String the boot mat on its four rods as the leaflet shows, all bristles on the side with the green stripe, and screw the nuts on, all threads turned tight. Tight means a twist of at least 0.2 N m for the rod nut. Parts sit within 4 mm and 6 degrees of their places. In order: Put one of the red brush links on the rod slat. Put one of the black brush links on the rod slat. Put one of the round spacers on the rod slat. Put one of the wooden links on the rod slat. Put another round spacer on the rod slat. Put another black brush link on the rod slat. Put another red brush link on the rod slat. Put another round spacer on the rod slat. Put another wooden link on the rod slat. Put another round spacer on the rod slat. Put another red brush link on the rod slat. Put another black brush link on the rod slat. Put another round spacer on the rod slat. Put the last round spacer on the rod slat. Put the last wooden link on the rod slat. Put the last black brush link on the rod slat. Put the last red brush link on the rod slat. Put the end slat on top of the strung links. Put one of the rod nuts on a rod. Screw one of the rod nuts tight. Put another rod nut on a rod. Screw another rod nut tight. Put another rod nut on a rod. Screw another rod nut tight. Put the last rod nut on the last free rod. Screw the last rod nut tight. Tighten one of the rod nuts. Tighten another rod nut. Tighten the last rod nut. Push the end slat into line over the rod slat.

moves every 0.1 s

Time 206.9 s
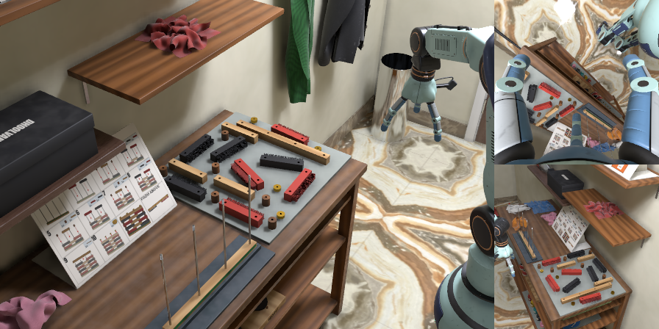C538 R610741598501600500466500406142t500418647i571541647m429541647e628653516

hold
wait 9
B503499502
B513495507
B525490515
B537486521
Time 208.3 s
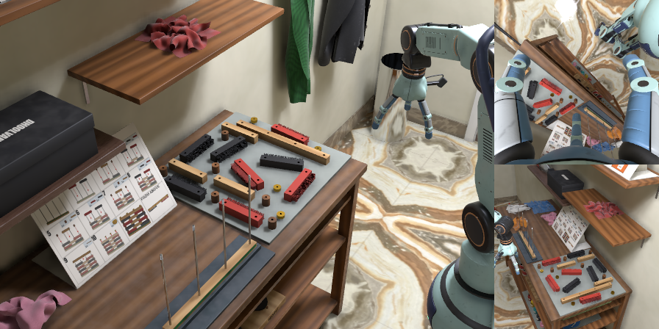C538 R602740601500600500469500405142t500418647i571541647m429541647e623653520

B546483526
B552481530
B557479534
B559479534
B556480532
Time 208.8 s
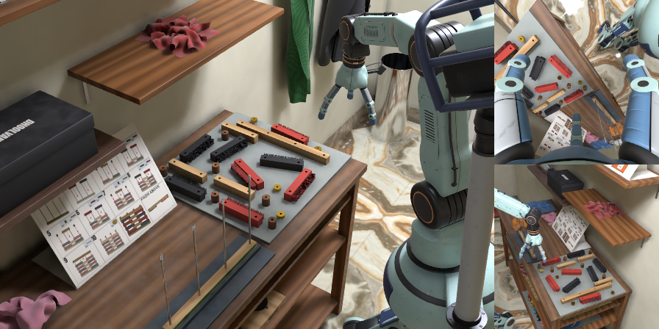C538 R568741616501600500479500402142t500418647i571541647m429541647e597653537

B551482530
B544484526
B535487521
B523491514
B510496506
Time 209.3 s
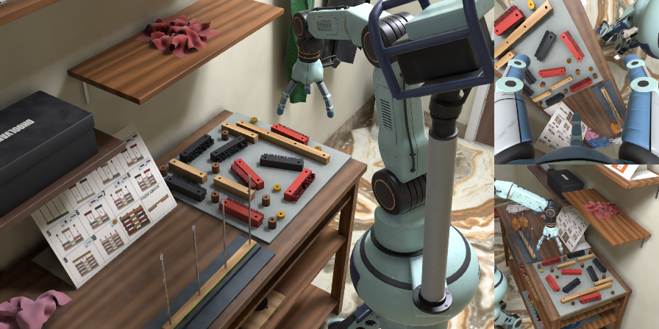C538 R538741624501600500488500401142t500418647i571541647m429541647e575653548

hold
hold
hold
hold
hold
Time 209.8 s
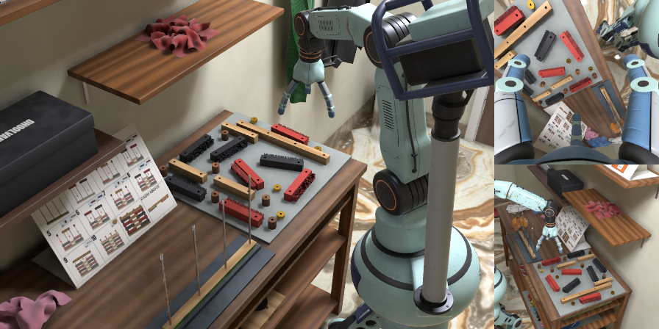C538 R539741624501600500488500401142t500418647i571541647m429541647e575653548

hold
R497505498500499500500t500502500i498499500m502499500
R492513496500497500500t500512500i490494500m510494500
R484525494500494500500i490494500m510494500
R477536491500491500500t500510499i491495499m509495499
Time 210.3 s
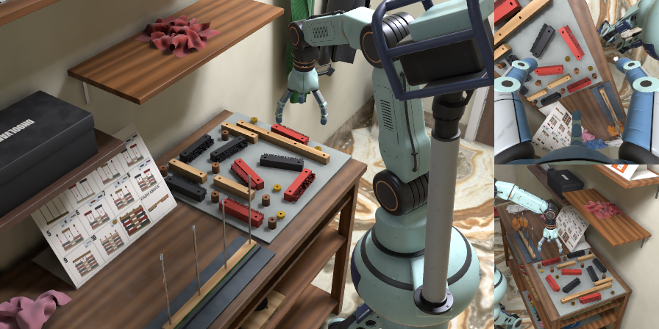C538 R534749621501600500495500400125t500429647i561535647m439535647e574653550

R473543488500490500500t500507499i491495499m509495499
R470548486500489501500t500506500i490495500m510495500
R469548486500488501500t500506500i489494500m511494500
R469549486500488501500t500506500i489494500m511494500
R470549487500488501500t500507500i490494500m510494500
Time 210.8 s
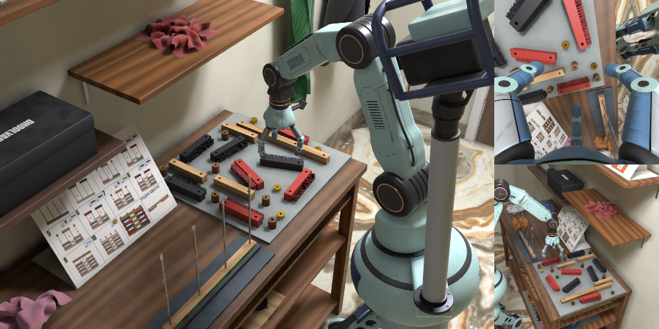C538 R519772614501600500515499401100t500438646i548528647m452528647e562658559

R470548487500488501500t500508500i491495500m509495500
R469549486500488501500t500508500i496497500m504497500
R469549487501488501500t500509500i496498500m504498500
R471545488501489501500t500509500i498499500m502499500
R475539489500491501500t500501500i495497499m505497499
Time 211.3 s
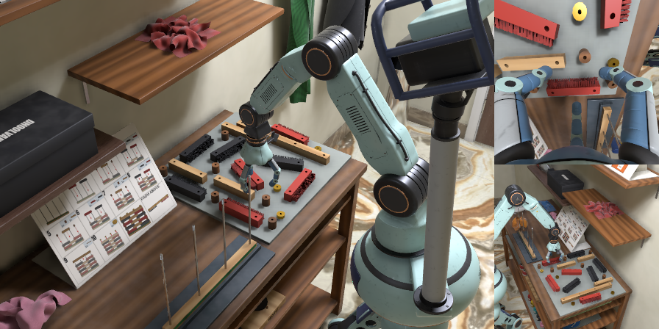C538 R502801606501600500538500408077t500452646i540523647m460523647e544670568

R482528492500494501500t500510499i484490497m516490497
R489517495500496501500t500503500i496498500m504498500
R495507498i504502501m496502501
R499501500
R500500500
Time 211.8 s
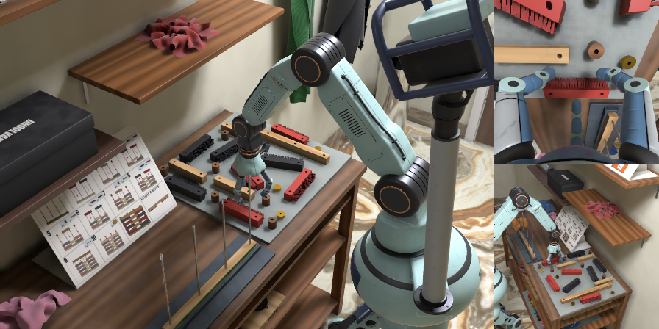C538 R497808605500600500543500410072t500455646i538522647m462522647e538676570

hold
hold
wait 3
R498501498
R496503495
R493507491
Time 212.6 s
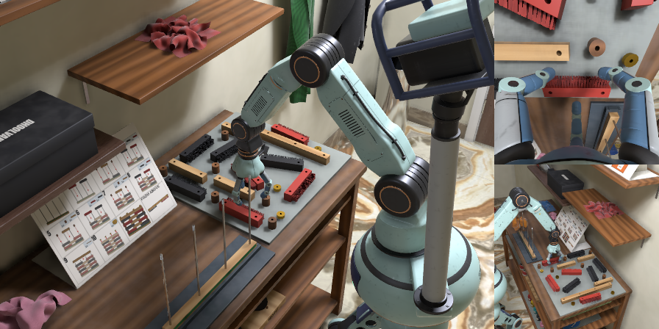C538 R496809603500600500543500410074t500455646i539522647m461522647e537676570

R492510488
R493514490
R495516493
R497517497
R499516499
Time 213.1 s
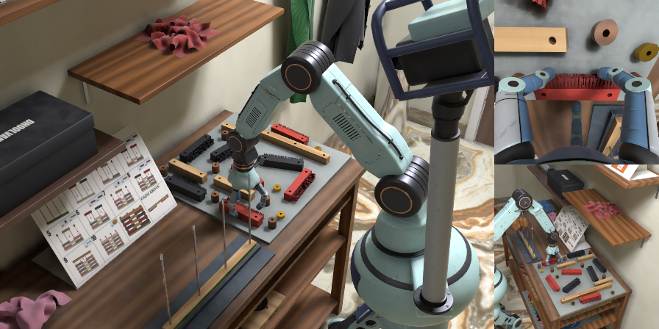C538 R493817599500600500543500410074t500455646i539522647m461522647e532681570

R500511500
R500506500
R500503500
hold
hold
Rt500506500i495497500m505497500
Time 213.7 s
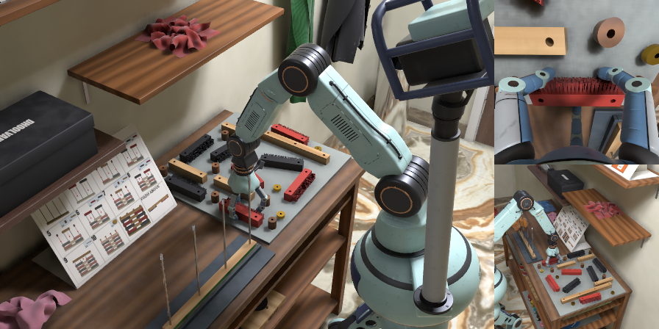C538 R493819599500600500543500410074t500455646i539522647m461522647e530683571

Rt500501500i498499500m502499500
Rt500505499i493496499m507496499
Rt500505500i495497500m505498500
Rt500505500m504498500
Rt500504500i496498500m504498500
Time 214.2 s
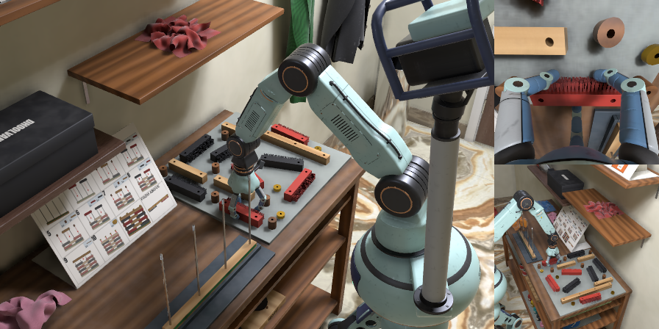C538 R493819599500600500543500410059t500463646i532518647m467519647e530683571

Rt500504500i496498500m499500500
Rt500501500i497499500m503498500
Rt500504499i494497498m507496498
Rt500506498i492495497m511494497
Ri492496497
Rt500507499i492497498m511494497
Rm511493497
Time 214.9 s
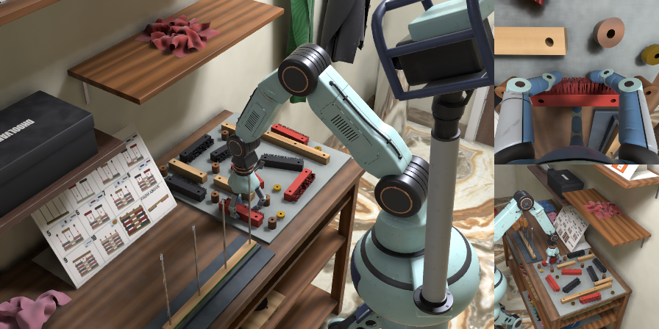C538 R493819599500600500543500410052t500466646i529514645m468519646e530683571

Rt500505499i493499499
Ri493500499m510493498
hold
Ri492500499
R500499500
R500493500500501500500
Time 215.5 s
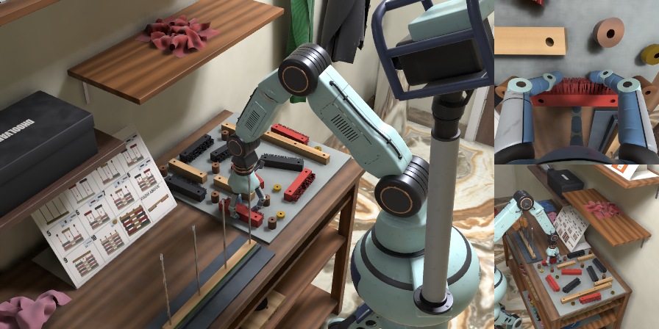C538 R493819599500600500543500410052t500467646i527515646m467519647e531683571

R500484499
R497470495500504500500i494498498
R492459489500507500500
R486453480500513500500
R481453472500518500500
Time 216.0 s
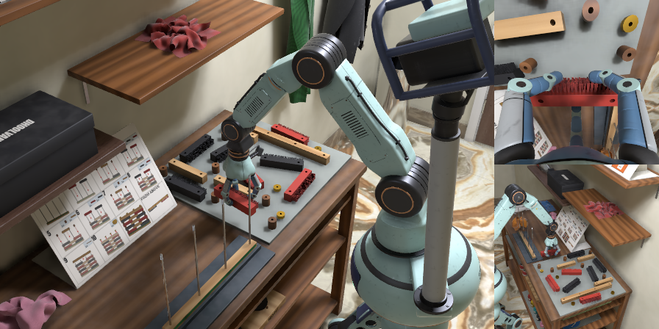C538 R489799593500600501528501404052t500467646i528514646m467519647e538673563

R478456465499520500500
R476460460499521500500
R475463457499522500500
R474465456499522500500
R474466455499522500500
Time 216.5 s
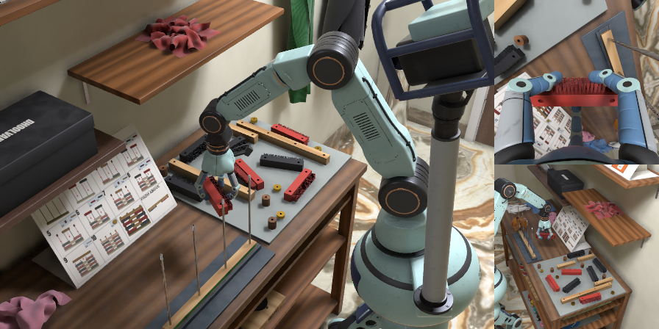C538 R475778570500600501488501401051t500467646i528513646m467519647e544665549

R475468455499522500500
R475468453499522500500
R476469453499522500500
R478469452499522500500
R480469451499522500500
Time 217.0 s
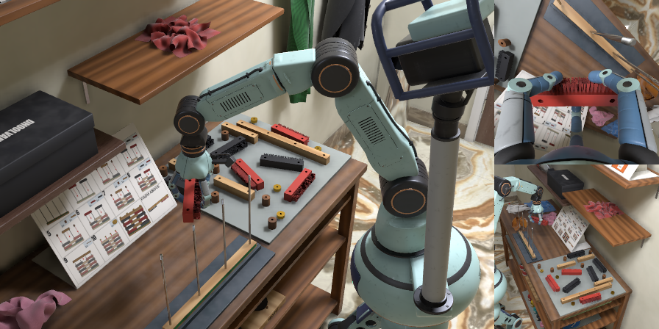C538 R462760544500600501448501414051t500467646i527513646m467518647e543664540

R482470449499522500500
R485472447499523500500i493500498m511494497
R488474445499523500500
R491477446499521500500
R494480448499520500500
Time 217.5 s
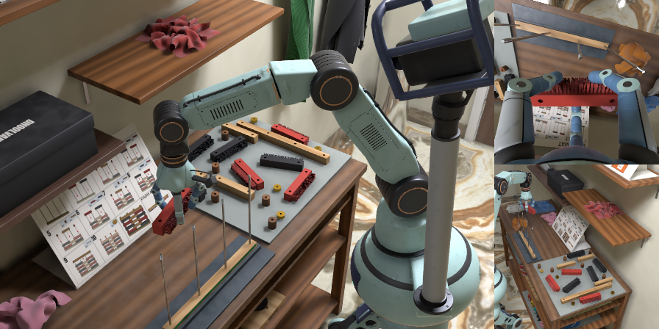C538 R456747517500600501420501440051t500467646i527514646m467519647e540667530

R496484452499519500500
R498490466499513501500
R499494479499508500500
R499496491
R499499498500501500500
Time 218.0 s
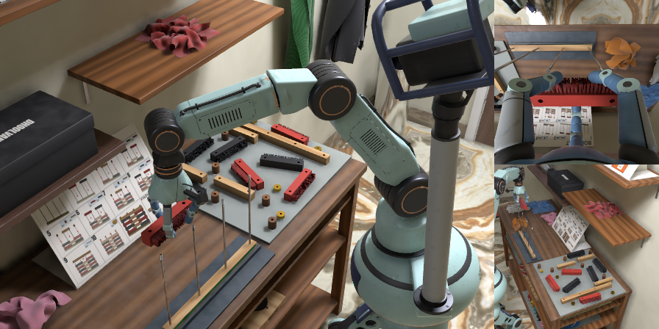C538 R454742501500600500409500459051t500467646i527514645m467519647e538669524

hold
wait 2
Ri493501499
hold
hold
R503501498
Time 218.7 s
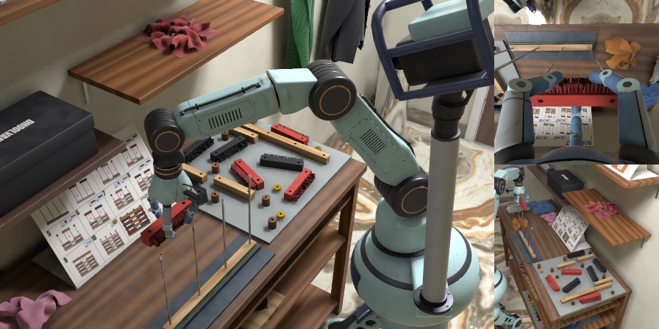C538 R454742501500600501409500459052t500467646i527514646m467519647e538669524

R507503496
R510507495501500501500
R511509494
R509510495
R505509497
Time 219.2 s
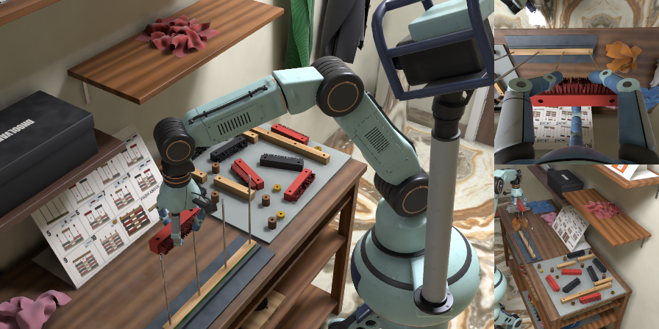C538 R459746498499600502409500459052t500467646i527514646m467519647e541667524

R502507499
R500504500
R500502500
hold
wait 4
R500501500
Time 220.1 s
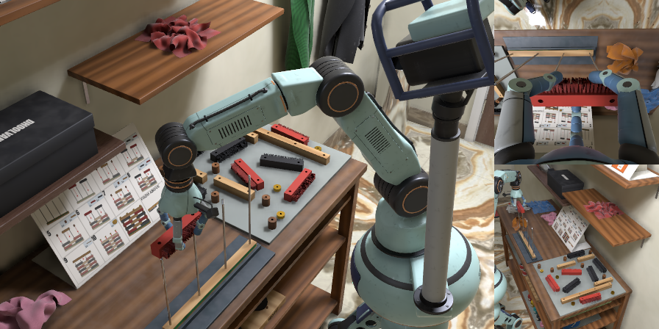C538 R460748498499600501409500459052t500467646i527514646m467519647e541667524

R500503500500500501500
R500505500
R500504500
R500504500
R500505500
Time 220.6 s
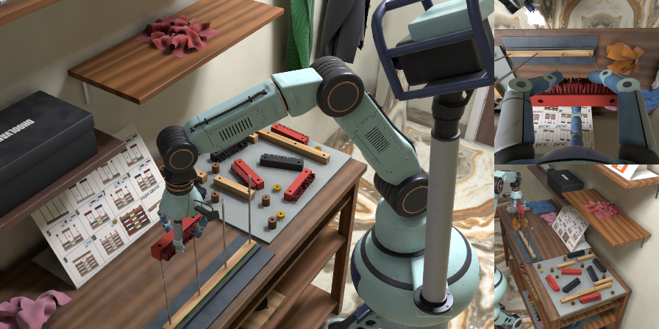C538 R460750498498600501409499459052t500467646i527514646m467519647e541667524

R500505500
R500505500
R500503500
hold
R500500500
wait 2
